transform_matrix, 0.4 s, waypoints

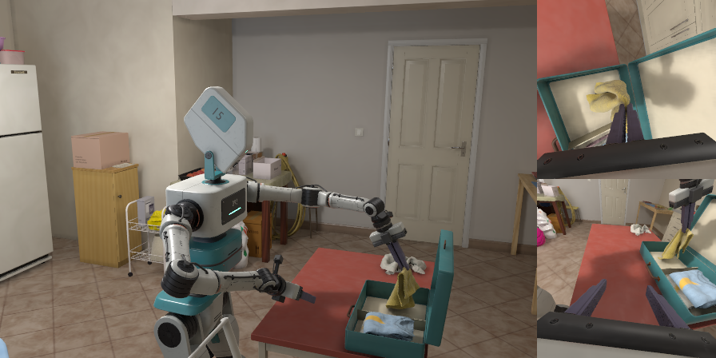R 417 -34 141, 21 82 -53, 97 -25 0, 90. L 745 239 193, 49 0 -87, 87 -6 48, 4. Base. Camera 879 -1539 895, -35 91 -21, 93 36 0
right matrix: 0.132 0.968 0.212 0.417 0.513 -0.250 0.821 -0.034 0.848 0.000 -0.529 0.141; gripper: 0.090
left matrix: 0.054 0.872 0.486 0.745 0.998 -0.063 0.004 0.239 0.034 0.484 -0.874 0.193; gripper: 0.004
base: 0.000 0.000 0.000

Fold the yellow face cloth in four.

right matrix: 0.132 0.968 0.212 0.417 0.519 -0.250 0.817 -0.034 0.844 0.002 -0.536 0.141
left matrix: -0.018 0.847 0.531 0.761 1.000 0.015 0.010 0.240 0.001 0.532 -0.847 0.175; gripper: 0.000
